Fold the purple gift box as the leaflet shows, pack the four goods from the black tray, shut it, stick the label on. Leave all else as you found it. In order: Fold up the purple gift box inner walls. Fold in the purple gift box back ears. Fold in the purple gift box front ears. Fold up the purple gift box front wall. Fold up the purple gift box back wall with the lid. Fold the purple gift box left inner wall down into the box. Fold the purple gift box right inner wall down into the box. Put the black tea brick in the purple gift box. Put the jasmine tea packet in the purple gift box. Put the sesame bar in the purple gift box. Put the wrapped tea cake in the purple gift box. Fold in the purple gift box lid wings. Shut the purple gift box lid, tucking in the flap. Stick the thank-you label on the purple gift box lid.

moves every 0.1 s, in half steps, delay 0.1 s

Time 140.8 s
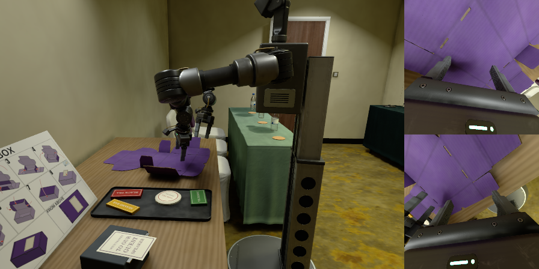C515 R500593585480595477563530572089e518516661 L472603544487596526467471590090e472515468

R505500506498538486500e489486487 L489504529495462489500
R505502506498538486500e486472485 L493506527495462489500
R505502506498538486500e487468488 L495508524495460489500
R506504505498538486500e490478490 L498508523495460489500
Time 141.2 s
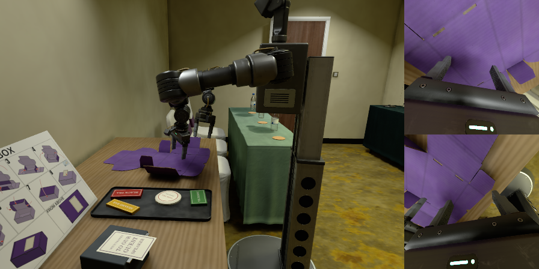C515 R501593586484597481582524552089e516513659 L470604549488597520443477579090e471516477

R506506505498538486500e494494491 L501510523497460488500
R505506506498538486500 L503510522495460486500
R505508506498538486500 L503510522494460488500
R505508506499538484500 L504508525495462489500
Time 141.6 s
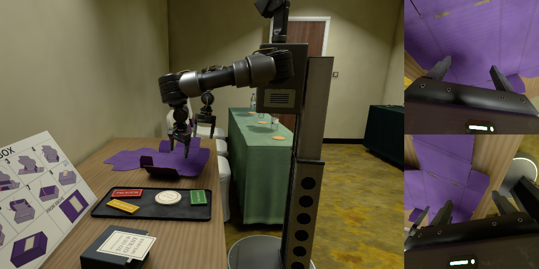C515 R502594587488598483594517529089e515511657 L470606554492599514422485560090e472518486

R505508504499538484500 L503508522495462489500
R505506504499538487500 L503510522495460489500e508502540
R505506504499538487500 L503510522495460489500e505488544
R506506505498538486500e500496500 L504508525495460489500e506490542
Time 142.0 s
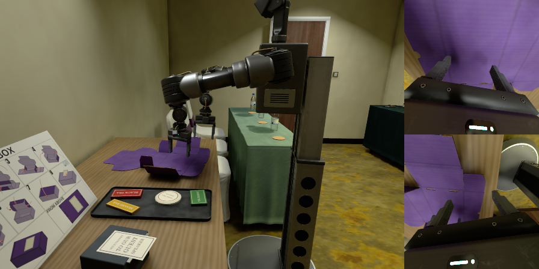C515 R503596588493599485600507503089e515512657 L471608558497600509408493537090e474520494

R506506505498536486500e497486500 L505508521495464489500
R503504502499524492500e496480499 L502504514498476493500
hold
hold
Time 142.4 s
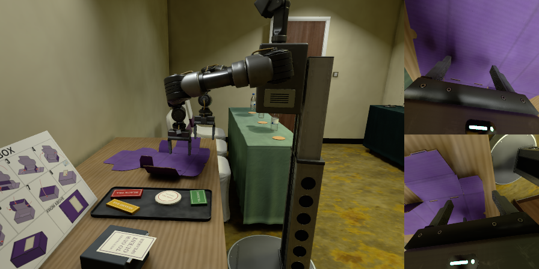C515 R504597589498599485598500483089e514510657 L472609562501600506402500518090e475519501

L501500498
hold
R499500502499486504490 L505496484502516501490
R496500499500460510500 L512490454504544505500
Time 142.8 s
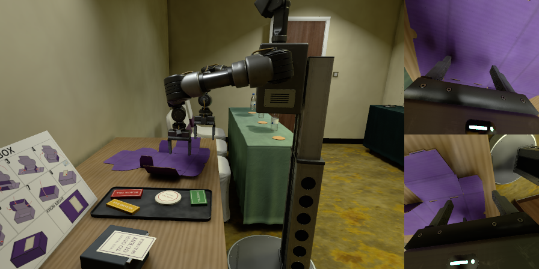C515 R504597589498599485599500483089e514509656 L472609562501600507402499518090e475519501

R496500499502438514500 L516484427507568510500
R495500496503428517500 L519482417509576512500
R494504498501428518500 L519484417509578512500
R494508498500428517500 L522488419507578510500
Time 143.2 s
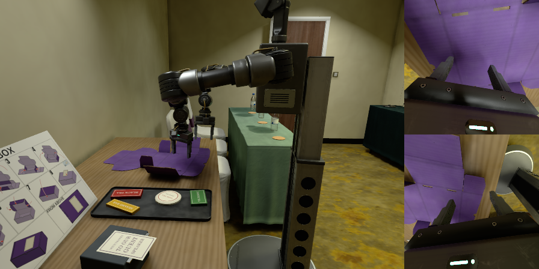C515 R503597589495599484597509524079e514509657 L475606548498599512419491558080e472516486

R494514501501428516500 L521492421506578512500e499480403
R494518501503428517500 L521496421507578510500e505482405
R496522499501428518500 L520502418507578510500e511486404
R495524496500428517500e508512509 L523506418507578510500
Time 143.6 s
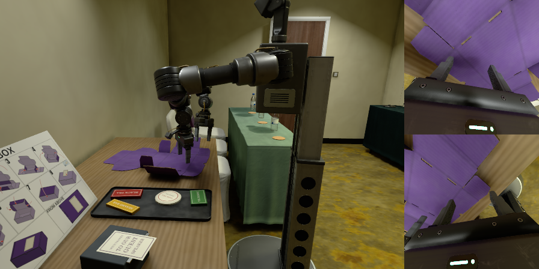C515 R502600589492598481572519567079e515511658 L479605533498598518461483591080e471513467

R494528498500428517500e508512509 L522508419509578512500
R496530499501428518500 L522510419509578512500
R497532500502442514500 L519516434506564509500
R500534500500468507500 L512526464
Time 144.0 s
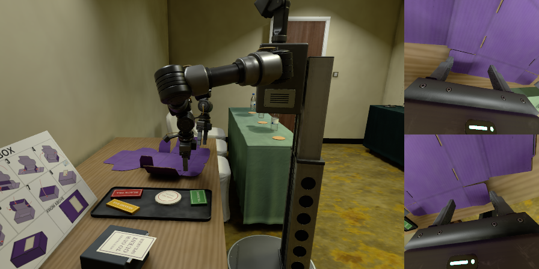C515 R501606588491597477530524592079e517514660 L483606517501597524513476596080e476512447

R499536502 L504534491502512501500
R500540503500498500500 L499540502
R499532502 L499530502500500500500
L500516500
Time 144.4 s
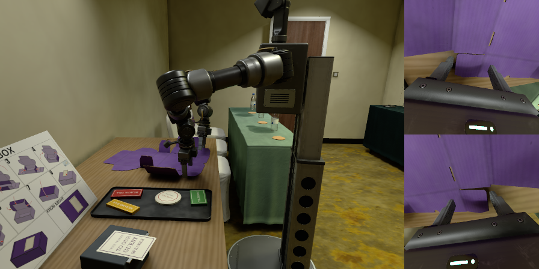C515 R501613588491597477522525594079e518519660 L484613514502597524523476594080e478516442

L501504498
hold
hold
hold
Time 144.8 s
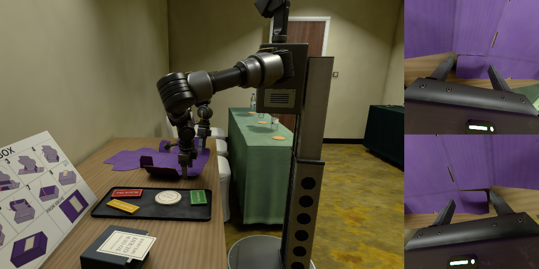C515 R501614588491597477522524595079e518520659 L484614514502597524522476594080e479517443

hold
R499500492497500500500 L503498510
R497496483496500502500 L504496518503500500500
R497488483496500502500 L505488521506500499500
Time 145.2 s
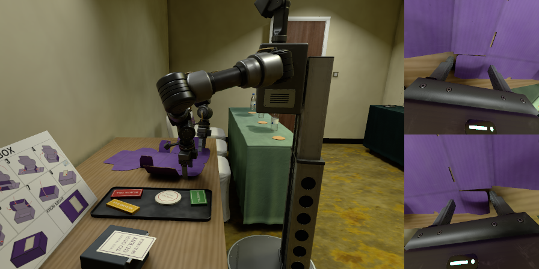C515 R500614587491597476522525594079e518520659 L484614515502597525522476594080e478517443

R496478485494500501500 L504478515506500499500
R495468479494500501500 L504468518507500498500
R495466474493500502500 L505466526507500498500
R492464467490500503500 L507464535510500497500
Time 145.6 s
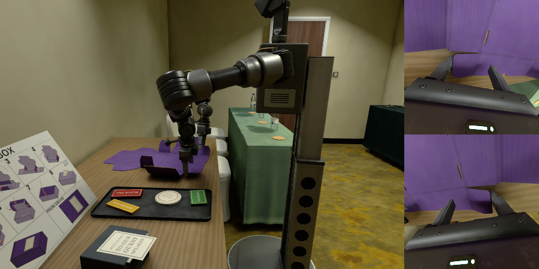C515 R500610585490596474522527594080e518519659 L485611517503596527522473594082e478516443

R490464463489502505472 L508464540512500501471
R488466462493506517500 L508468540513496512500
R492476464495510526460 L506474539518492523460
R490490463495508524462 L506488539516492519460e502516504
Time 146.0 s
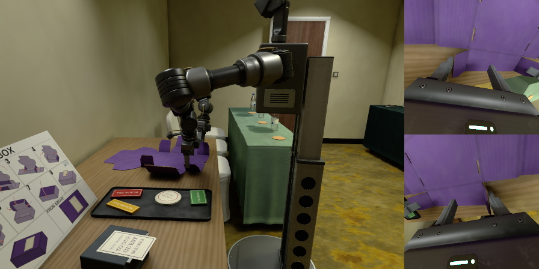C515 R498603578483594469521534592063e516517658 L486603525498594534522467592071e477514445

R488504459491504513472 L505504541514496508464e501522508
R484518454489500505500e496528482 L504520548513498499500e500530520
R484530454489500502500e498536479 L507530552512500497500
R486538455492500501500e498540476 L508538546508500499500
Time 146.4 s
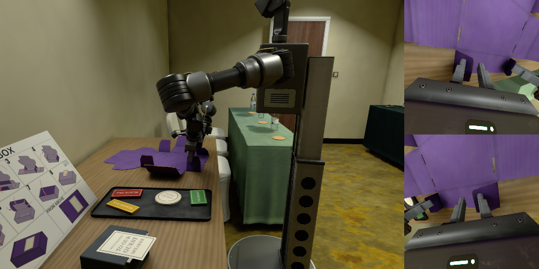C515 R495604569474590465521541589028e516521655 L487604534492590543521460589028e477518446

R491540461493500502500 L509540539506500499500
R495526476 L508528523
R499510492
hold
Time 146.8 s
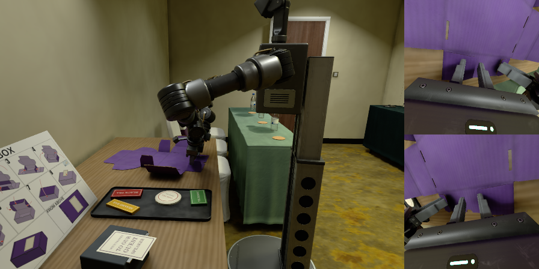C515 R493610563473588462520544587028e515528650 L488611540493589545520457588028e478526451

hold
R506480529503500500500 L497480488497500500500
R511462560507498498527 L492460474494498501527
R515452581512498497500 L490452453488498503500
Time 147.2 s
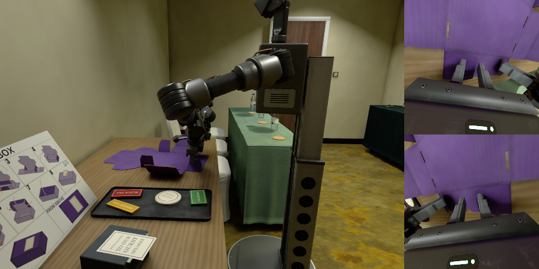C515 R494608566473589462520543588028e516528651 L488609538493589545520458588028e478525451

R521456580515498496540 L487460441485498504540
R515446553511502495540 L455474460489498502540
R508440523505508496529e489436505 L424486492494494498529
R501454506500520493500 L427496516496482495500
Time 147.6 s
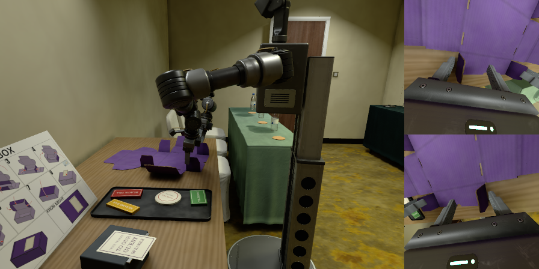C515 R497598579475592469521536591082e518516660 L482602530490592538519465591082e476516447

R504478505499530487500 L451500526496472492500
R505492506498536486500 L472504531494464491500
R507494508498538486500 L481502533494460491500
R504494508498540486500 L484504533495460489500e486494557
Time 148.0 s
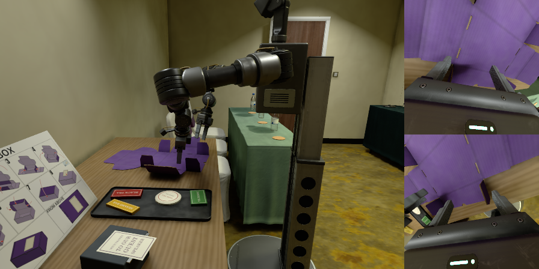C515 R498594580476593473542535584089e515509658 L473602535489594533499467594089e474514454

R505496506498540486500 L483504530495460489500e487492558
R504498505498538486500 L483504530494460488500e490498555
R505498506498538486500 L486504529494460488500e493502554
R505498506498538486500 L488504531495462489500
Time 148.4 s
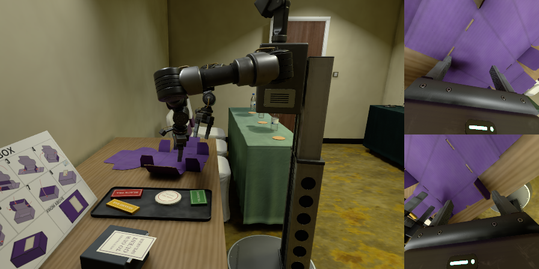C515 R499593582479595478565531569089e513508656 L470603541488596527471471591089e472513465

R505498506498538486500 L491506528495462489500
R505500506498538486500 L494506525495460489500
R505502504498538486500 L497508525494460488500
R506506505498538486500 L498508523494460488500
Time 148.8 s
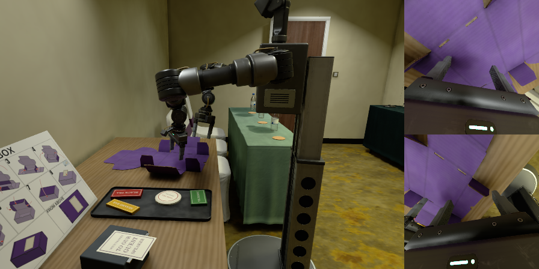C515 R500593583483597481584525549089e512506654 L468604547490597520446477581089e471514475

R506508505498538486500 L502510524495460489500
R505508506498538486500e496496495 L503508522495460489500
R504506505499538487500 L505510524495462489500
R504506505499538487500 L503510522495462489500
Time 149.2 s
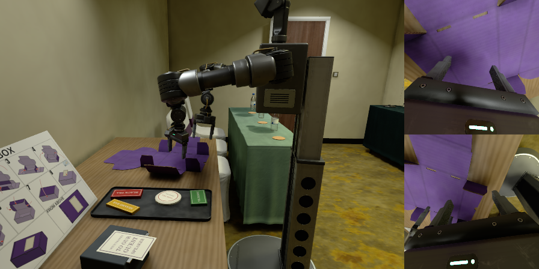C515 R501594584487598484595517525089e511507653 L468606551493599515424485563089e472517483

R506508505498538486500 L505510521495460489500
R506508505498538486500 L503508522494460488500
R506506505498538486500 L505508524494460488500
R505506504498538486500 L505510524495462489500
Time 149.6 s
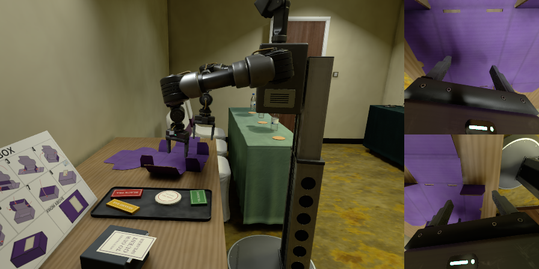C515 R502596585492599485600508499089e511507652 L469608556498600510409494541089e473519491

R505506504497536488500 L505508521495464489500e507500538
R503504502499524492500 L503506512496476495500e504492525
L501500506498490499500
hold
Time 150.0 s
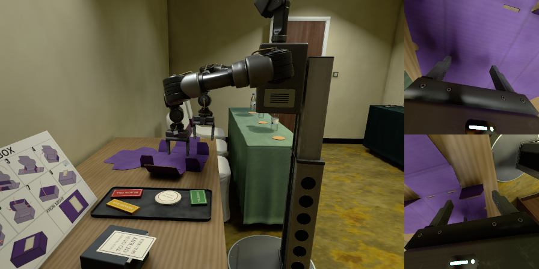C515 R503597585496599485598500478089e512508653 L470609559501600507402500522089e475520498

hold
hold
R500520497 L499524502
R499538494 L497544500
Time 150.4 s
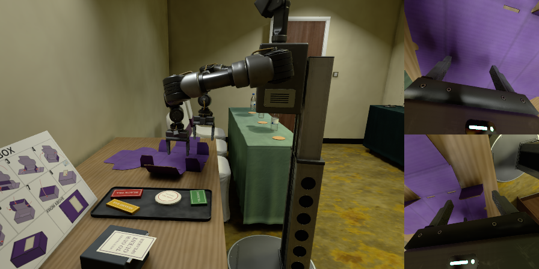C515 R503597585496599485598500478089e512508653 L470609559501600507402500522089e475520498

R499550492 L498546499
R497550490 L498530499
R499550492 L500520500
R500546493 L502514501
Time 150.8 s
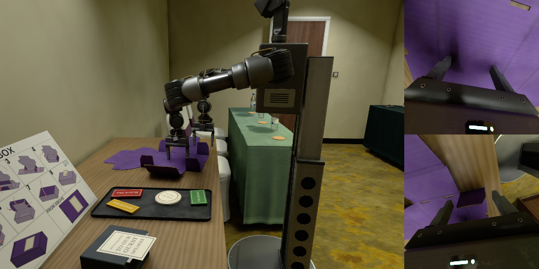C515 R502606584497599485598500479089e512515651 L469617559502600507402500522089e476524499

R501530496
R498514499 L502512501
hold
R497500500500498500469
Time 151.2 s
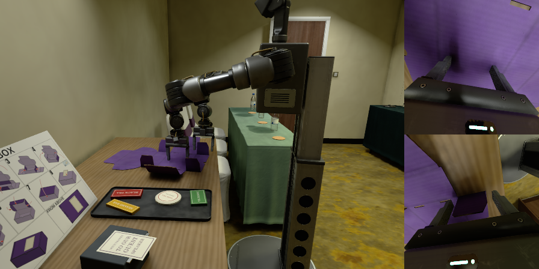C515 R502612583496599485598500478089e512520649 L469617559501600506402500522089e476525500

hold
hold
hold
hold
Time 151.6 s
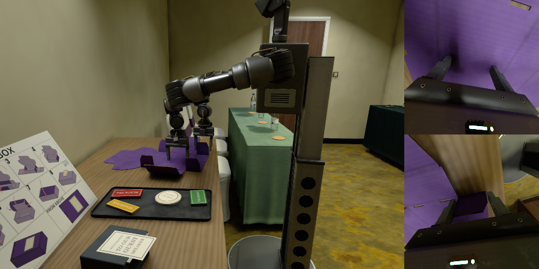C515 R502611583496599485598500479067e512520649 L469617559501600506402500522089e476525500

hold
R500500500501502498500
R496498502498502486500
R493494502496500472500e492484494
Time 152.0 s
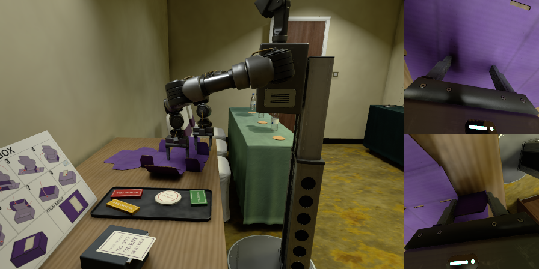C515 R502611583498599485598499479066e512520649 L469617559501600506402500522089e476525500

R489492505491500461500
R488490503491500461490
R485488504493500462500
R485490504491500461500 L501512498
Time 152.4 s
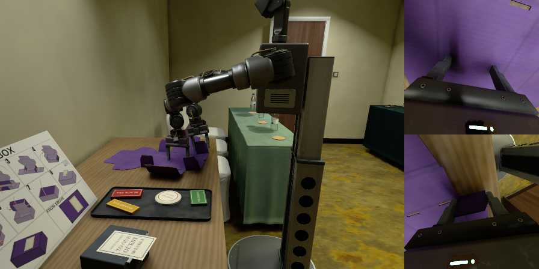C515 R501609583523595480594473480066e510518647 L469617559501600506402500522089e476525500

R485492504491500461500
R486492502491500461500e474492441
R485494504492500460500e469488420
R483494503493500462511e470494409
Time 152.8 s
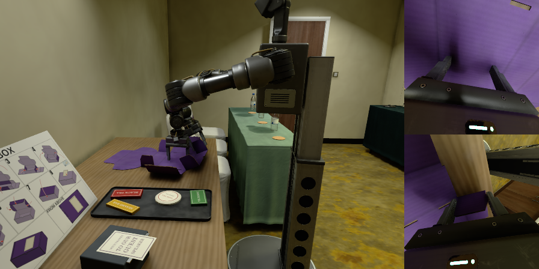C515 R498608584547584474583448483066e506518639 L469617560501600507402500522089e476525500

R486494502495500476500
R493498500499500492500
R496500502
R494500501502498504506
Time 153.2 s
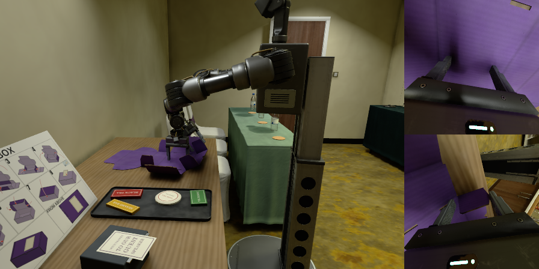C515 R497607584559576472575436484078e502517626 L469617560501600507402500522089e476525500

R479494505507494515500
R465486507513490527496
R457480511516490536500
R460482510516494539500
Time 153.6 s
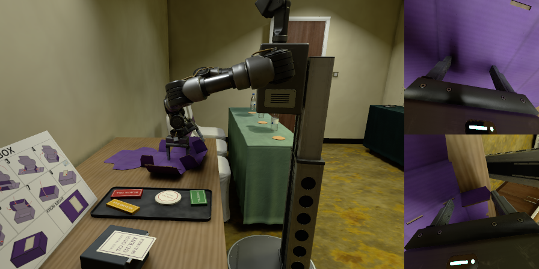C515 R493604585551583478582445484086e502514628 L469617560501600507402500522089e476525500

R467486511514498542500
R471490506511500545500
R472490507510502547500
R472490507510504547500
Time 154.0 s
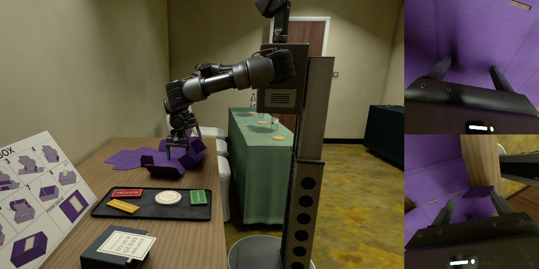C515 R488600586528595487594470482083e503506636 L469617560501600507402500522089e476525500

R471492509508504546500
R467494508510504544500e507480520
R457500511507504535500
R447510515505502526500
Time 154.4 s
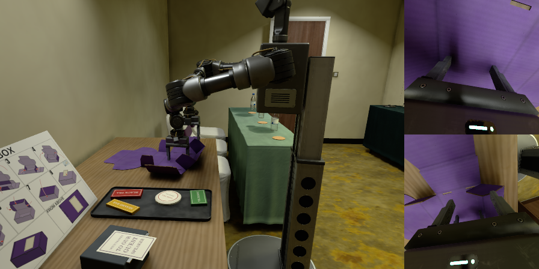C515 R484596587501600493598498479081e506502642 L469617560501600507402500522089e476525500

R441522516
R444532516503500510500 L500506497500500500466
R462532512 L501474496
L502436494
